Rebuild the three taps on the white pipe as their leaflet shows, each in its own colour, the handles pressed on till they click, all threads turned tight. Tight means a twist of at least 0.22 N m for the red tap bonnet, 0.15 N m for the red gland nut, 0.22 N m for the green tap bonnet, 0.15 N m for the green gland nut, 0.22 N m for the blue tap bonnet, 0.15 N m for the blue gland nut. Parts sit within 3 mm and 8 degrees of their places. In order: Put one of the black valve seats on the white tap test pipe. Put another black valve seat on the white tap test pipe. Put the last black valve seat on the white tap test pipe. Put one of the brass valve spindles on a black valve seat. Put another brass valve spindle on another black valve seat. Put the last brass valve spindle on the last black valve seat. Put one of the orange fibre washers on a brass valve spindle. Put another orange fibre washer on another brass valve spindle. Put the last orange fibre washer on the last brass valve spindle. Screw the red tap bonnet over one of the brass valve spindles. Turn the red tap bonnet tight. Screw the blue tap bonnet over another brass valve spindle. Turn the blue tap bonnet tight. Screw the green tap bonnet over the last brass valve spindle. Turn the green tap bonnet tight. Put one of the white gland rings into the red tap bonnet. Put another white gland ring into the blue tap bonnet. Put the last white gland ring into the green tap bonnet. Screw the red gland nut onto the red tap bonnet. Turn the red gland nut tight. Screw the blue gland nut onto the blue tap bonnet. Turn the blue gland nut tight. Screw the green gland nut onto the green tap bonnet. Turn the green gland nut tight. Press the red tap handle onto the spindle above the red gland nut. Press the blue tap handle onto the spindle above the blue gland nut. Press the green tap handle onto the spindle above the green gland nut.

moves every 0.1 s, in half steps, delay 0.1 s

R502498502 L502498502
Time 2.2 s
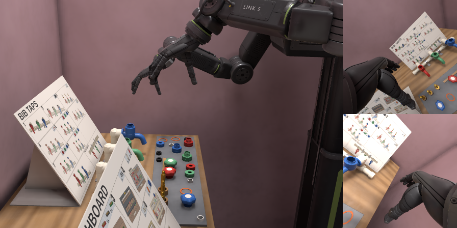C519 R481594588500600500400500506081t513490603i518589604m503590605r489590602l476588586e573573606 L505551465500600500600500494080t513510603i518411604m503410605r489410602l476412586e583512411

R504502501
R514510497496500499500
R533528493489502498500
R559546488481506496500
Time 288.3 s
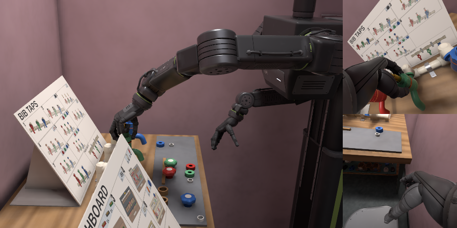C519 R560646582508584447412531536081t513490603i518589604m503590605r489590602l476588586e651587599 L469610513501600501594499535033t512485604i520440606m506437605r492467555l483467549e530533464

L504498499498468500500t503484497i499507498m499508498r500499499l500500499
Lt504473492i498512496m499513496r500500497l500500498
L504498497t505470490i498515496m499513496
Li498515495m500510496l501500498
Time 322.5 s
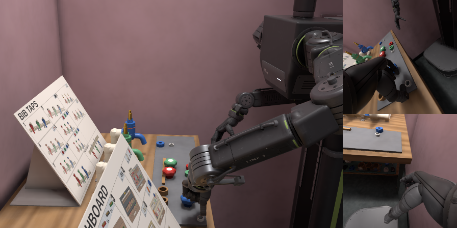C519 R560646582508584447412531536081t513490603i518589604m503590605r489590602l476588586e651587599 L524630447500600500509500400017t514481590i514440591m505463562r492466556l482467550e583546410

L500510502
L500524502
L500536502
L500540502
L500536502
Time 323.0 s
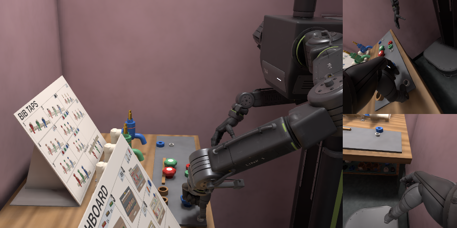C519 R560646582508584447412531536081t513490603i518589604m503590605r489590602l476588586e651587599 L524633447500600500509500400017t514481590i514440591m505463562r492466556l482467550e582548411

L501528504
L500516502
hold
L502502502
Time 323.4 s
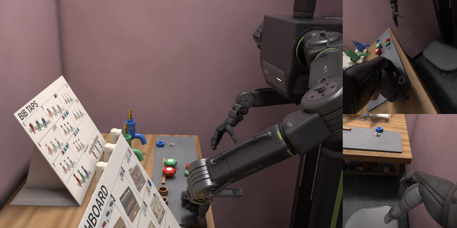C519 R560646582508584447412531536081t513490603i518589604m503590605r489590602l476588586e651587599 L524639447500600500510500400017t514481590i514440591m505463562r492466556l482467550e580550412

Lt500497500i500502500
Lt501495500i501505500
hold
Li500505500
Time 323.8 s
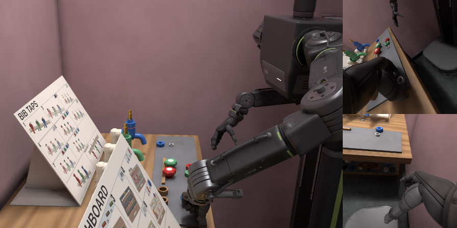C519 R560646582508584447412531536081t513490603i518589604m503590605r489590602l476588586e651587599 L524639447500600500510500400012t514478590i515443591m505463562r492466556l482467550e580550412

Li500504500
Lt500499500i500504500
Lt500498500i501504500
Lt500497500i501505500
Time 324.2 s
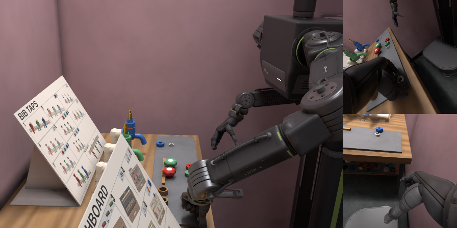C519 R560646582508584447412531536081t513490603i518589604m503590605r489590602l476588586e651587599 L524639447500600500509500400008t515476590i515447591m505463562r492466556l482467550e580550412

Lt500499500i500500501
Lt500499499i500502499r500500499l500500499
Lt500496497i500504497m500500497r500500497l500500498
hold
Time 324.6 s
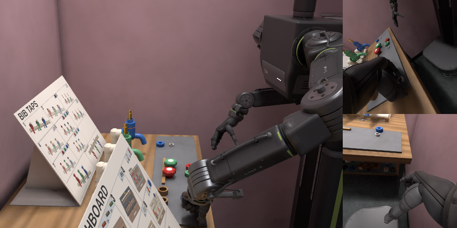C519 R560646582508584447412531536081t513490603i518589604m503590605r489590602l476588586e651587599 L524639447500600500509500400007t514475591i515449592m505463562r492466555l482467550e580550412

L500496502t501495498i501505498l501500498
L500484502m500500497r500500498l501499498
L500470502r500500498
L500462502m500500497r500500498l500500498
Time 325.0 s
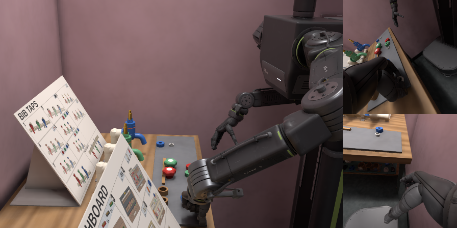C519 R560646582508584447412531536081t513490603i518589604m503590605r489590602l476588586e651587599 L524638447500600500509500400006t515475590i515449591m505463558r492466552l483466547e580550412

L500464502
L500474502m500500497r500500498l500500498
L502486502
hold
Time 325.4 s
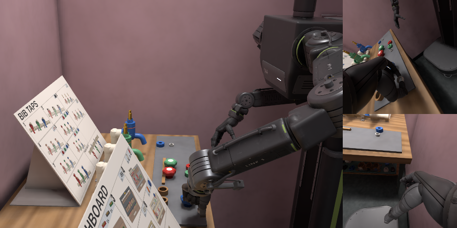C519 R560646582508584447412531536081t513490603i518589604m503590605r489590602l476588586e651587599 L524633447500600500509500400005t515475590i515449591m505463555r492466550l482466545e582548411

Lm500499498r500499498l500499498
hold
hold
L489488508500496500500
L479476516500490500500r500499499
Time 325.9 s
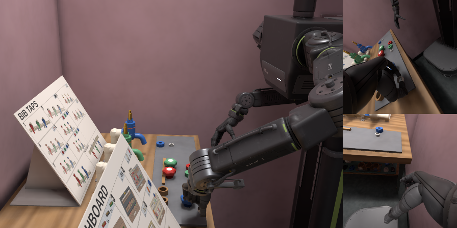C519 R560646582508584447412531536081t513490603i518589604m503590605r489590602l476588586e651587599 L524632447500600500510500400006t515475590i515449591m505462553r492465548l482465543e583548411

L459458529500482500500
L446444537500474500500e478480504
L435434543500470500500
L430430547500468500500
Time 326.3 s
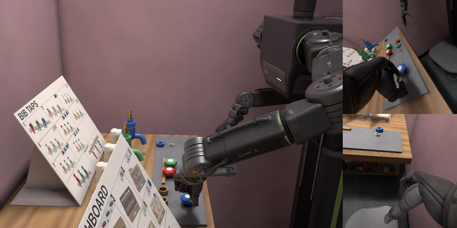C519 R560646582508584447412531536081t513490603i518589604m503590605r489590602l476588586e651587599 L519627450500600500518500402006t515475590i515449591m505462553r492465547l482465543e581546411

L426430547500468500500
L424430548500468502500
L424432550500468502500
L424434550500468502500
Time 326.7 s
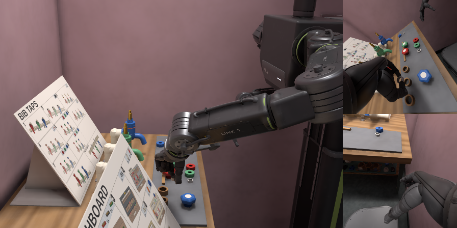C519 R560646582508584447412531536081t513490603i518589604m503590605r489590602l476588586e651586599 L505615458501600500537500407006t515475590i515449591m505462553r492465547l482465543e575542413

L425434552500466500500e449468522
L423436552500466500500e444464527
L421438553500466500500
L419442553498468502500
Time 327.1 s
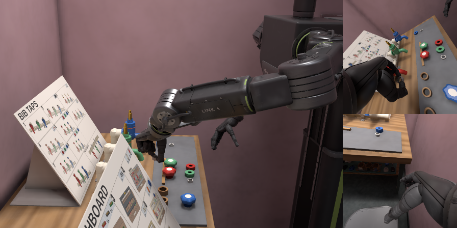C519 R560646582508584447412531536081t513490603i518589604m503590605r489590602l476588586e651587599 L492605466501600500554500416006t515475590i515449591m505462553r492465547l482465543e567538416

L419448553498468502500
L417454553498468502500
L421466553500470502500
L426480549500472502500e442476554
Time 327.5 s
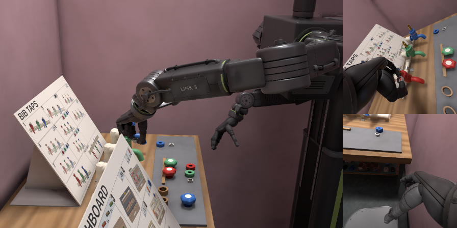C519 R560646582508584447412531536081t513490603i518589604m503590605r489590602l476588586e651587599 L478597475501600500568499427006t515475590i515449591m505462553r492465547l482465543e557533423

L443494540500478502500
L461504528500484502500
L479506516
hold
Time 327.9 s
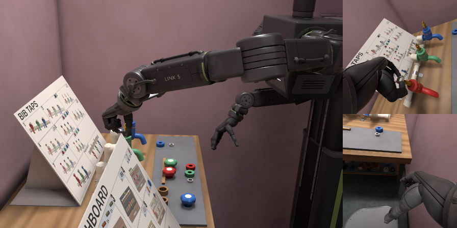C519 R560646582508584447412531536081t513490603i518589604m503590605r489590602l476588586e651587599 L469596481501600500577500436006t515475590i515449591m505462553r492465547l482465543e549530431

hold
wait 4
L504500499
hold
hold
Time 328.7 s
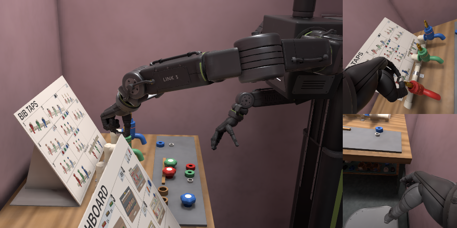C519 R560646582508584447412531536081t513490603i518589604m503590605r489590602l476588586e651587599 L468596481500600500577500436006t515475590i515449591m505462553r492465547l482465543e548531432

hold
L504512499
L504526499
L504540499
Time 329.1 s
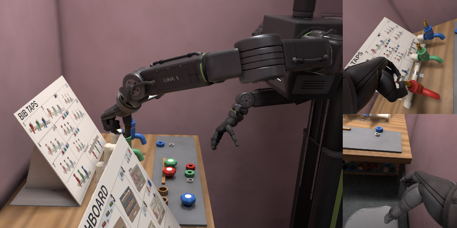C519 R560646582508584447412531536081t513490603i518589604m503590605r489590602l476588586e651587599 L468596481500600500577500436006t515475590i515449591m505462553r492465547l482465543e548531432

L504546501
L502542502
L502532502t500497499i500504498
L502518502t500499500i500501500
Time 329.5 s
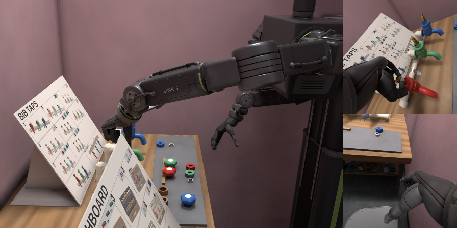C519 R560646582508584447412531536081t513490603i518589604m503590605r489590602l476588586e651587599 L469603481500600500577500436006t515475590i515449591m505462553r492465547l482465543e547534432

Lt500501500i500499500
Lt500502500
Lt500502500i500498500
Lt500503500i500498500
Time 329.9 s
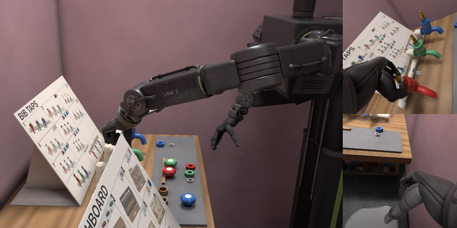C519 R560646582508584447412531536081t513490603i518589604m503590605r489590602l476588586e651587599 L469606481500600500577500436008t515476590i515448591m505462553r492465547l482465543e547536432

Lt499505500i499494500m500500502r500500501l500500501
Lt499503500r500502503l501502502
Lm500501507r500501505l500501504
L502486502i500498500r500501503l500501503
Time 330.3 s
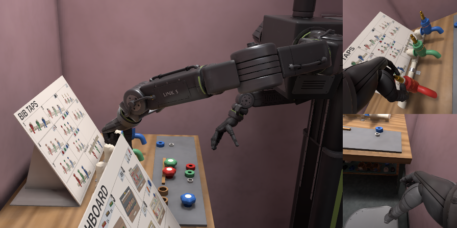C519 R560646582508584447412531536081t513490603i518589604m503590605r489590602l476588586e651587599 L469606481500600500577500436015t514480590i514443591m505462554r492466549l482466544e547536432

L502470502i500499500m500500510r500500502
L502448502m500500509r500500502l500500501
L502438502m500500504l500500501e507466495
L502442502m500500499l500500501
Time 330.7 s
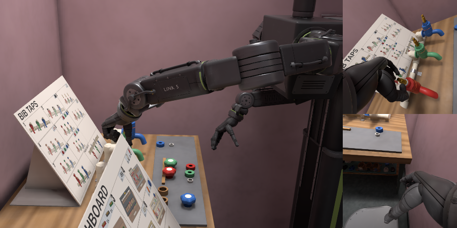C519 R560646582508584447412531536081t513490603i518589604m503590605r489590602l476588586e651587599 L469601481500600500577500436015t514480590i514441592m505463565r492466553l482467547e548534432

L500454500m500500497r500500502l500500501
L500470502r500500502l501500503
hold
Ll500500501
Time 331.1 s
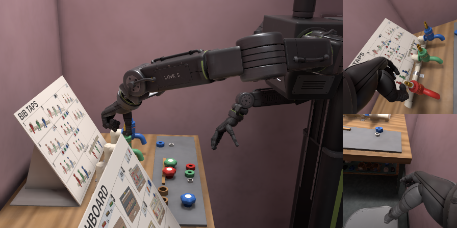C519 R560646582508584447412531536081t513490603i518589604m503590605r489590602l476588586e651587599 L469594481500600500577500436015t514480590i514441592m505463563r492466555l482467549e548530431

hold
hold
L509498516498504500500t500501500i500499500
L519498535498510500500l501500501
L534502567500518500500
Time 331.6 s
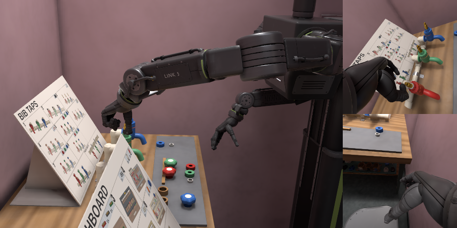C519 R560646582508584447412531536081t513490603i518589604m503590605r489590602l476588586e651587599 L469594482500600500577500436016t514481590i514441592m505463563r492466555l482467550e548529431

L545510593500526500500
L555520613500532500500e475498529
L559528623500536500500e467504539
L562536626500538500500e466508544
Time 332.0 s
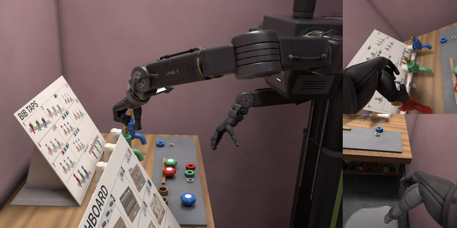C519 R560646582508584447412531536081t513490603i518589604m503590605r489590602l476588586e651587599 L476596496500600500567500425016t514481590i514440592m505463563r492466555l483467550e546529434

L562542626502538500500e460518553
L562548624502538500500
L561550622502538500500
L561556620500538500500
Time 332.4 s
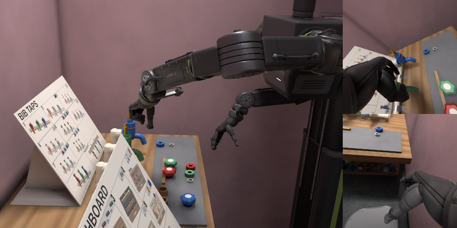C519 R560646582508584447412531536081t513490603i518589604m503590605r489590602l476588586e651587599 L484602514500600500551500414017t514481590i514440592m505463563r492466555l483467550e540531442

L559558621500538500500
L558562619500538500500e463546583
L556564617502538500500e470550584
L555568613502538500500
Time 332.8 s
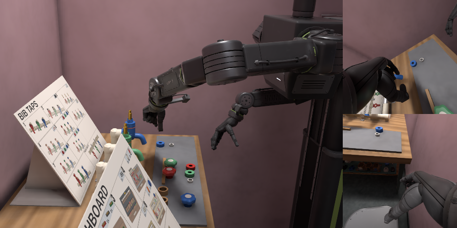C519 R560646582508584447412531536081t513490603i518589604m503590605r489590602l476588586e651587599 L494613536500600499529499404017t514481590i514440592m505463563r492466555l483467550e534538453

L554570608502536500500
L548566597500532502500
L540560580500528502500
L530548559500520502500
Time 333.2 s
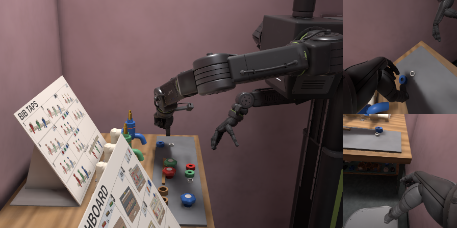C519 R560646582508584447412531536081t513490603i518589604m503590605r489590602l476588586e651587598 L502623552501600500512499401017t514481590i514440592m505463563r492466555l483467550e530548468

L522536538502514500500
L514522520
hold
L505502503500502502500
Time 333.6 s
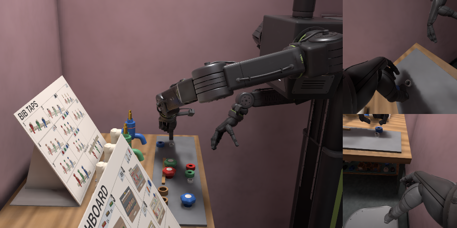C519 R560647582508584447412531536081t513490603i518589604m503590605r489590602l476588586e651587599 L506630560501600500501500400017t514481590i514440592m505463563r492466555l483467550e530555475

hold
L502498500
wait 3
L499498496
hold
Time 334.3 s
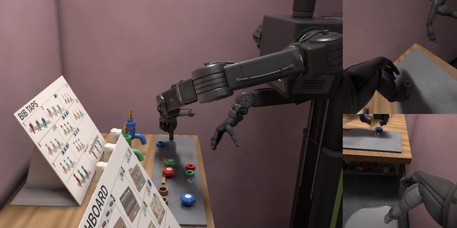C519 R560646582508584447412531536081t513490603i518589604m503590605r489590602l476588586e651587599 L506630561500600500501500400017t514481590i514440592m505463563r492466555l483467550e530555476

hold
hold
L502512500
L502524500
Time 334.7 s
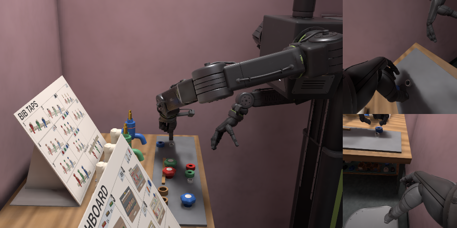C519 R560646582508584447412531536081t513490603i518589604m503590605r489590602l476588586e651587599 L506630560500600500501500400017t514481590i514440592m505463563r492466555l483467550e530555475

L502538500e506522509
L502542500
L502538500
L502528500
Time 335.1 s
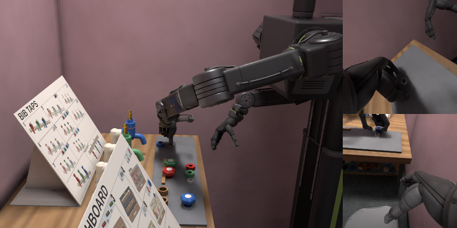C519 R560646582508584447412531536081t513490603i518589604m503590605r489590602l476588586e651587599 L506636560500600500501500400017t514481590i514440592m505463563r492466555l483467550e531559477

L502516498
hold
L502502498
Lt500497500i500503500
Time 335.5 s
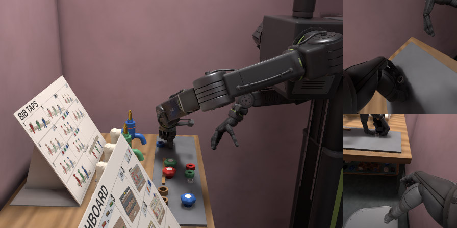C519 R560646582508584447412531536081t513490603i518589604m503590605r489590602l476588586e651587599 L506639560500600500501500400017t514481590i514440592m505463563r492466555l483467550e532561478

L502500500t500495500i500505500
hold
Lt501497500i501505500
Li501505500
Lt501499500i501505500
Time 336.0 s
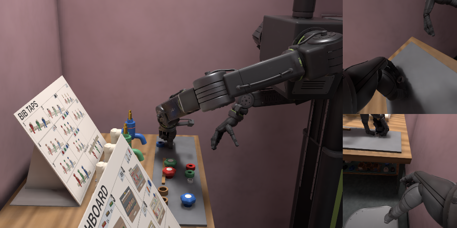C519 R560647582508584447412531536081t513490603i518589604m503590605r489590602l476588586e651587599 L506639560500600500501500400010t514477590i514445591m505464563r492466555l483467550e532561478

Lt500498500i500505500
Li500501500
Lt500499499i500502499m500500499l500500499
Lt500496498i501504498m500500497r500500498l500500498
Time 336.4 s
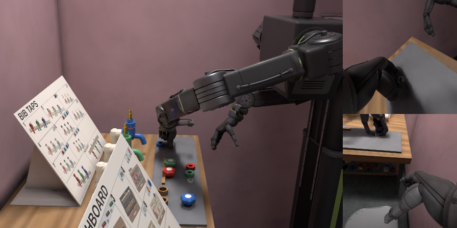C519 R560646582508584447412531536081t513490603i518589604m503590605r489590602l476588586e651587599 L506639560500600500501500400007t515476591i515449592m505464563r492466555l483467550e532561478

L502498500
L502484500t500495498i501505498m500500497r500500497l500500498
L502470500m500500497l500500498
L502462498r500500498
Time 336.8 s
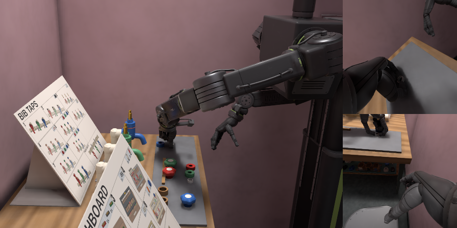C519 R560647582508584447412531536081t513490603i518589604m503590605r489590602l476588586e651587599 L506639560500600500501500400006t515475590i515449591m505463560r492466553l482467548e532561478

L502464498i501505498m500500497r500500498l500500498
L502474500r500500498
L502486500
Lm500500498r500500498l500499498
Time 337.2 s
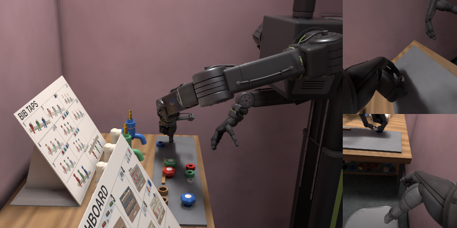C519 R560646582508584447412531536081t513490603i518589604m503590605r489590602l476588586e651587599 L506633560500600500501500400005t514474590i516449591m505463556r492466551l482467546e531557476

hold
hold
Lt501496499m500499498r499499498l500499498
hold
L502498500
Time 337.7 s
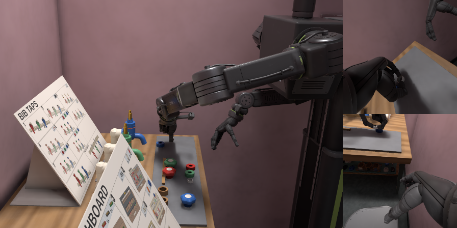C519 R560646582508584447412531536081t513490603i518589604m503590605r489590602l476588586e651587599 L506633560500600500501500400006t515474590i516450591m505463554r492466548l482465543e531557476

hold
Lr500499500
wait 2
L493484495500494500500
L480468492500488500500e493472495
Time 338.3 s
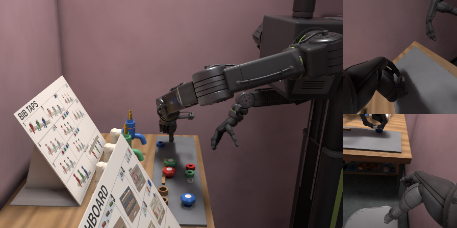C519 R560646582508584447412531536081t513490603i518589604m503590605r489590602l476588586e651587599 L506633560500600500501500400006t515475590i516450591m505462553r491465547l482465543e531557476

L460442484500480500500e491454485
L445424478500474500500e490440482
L433410473500470500500e490436482
L429406471500468500500e493436483
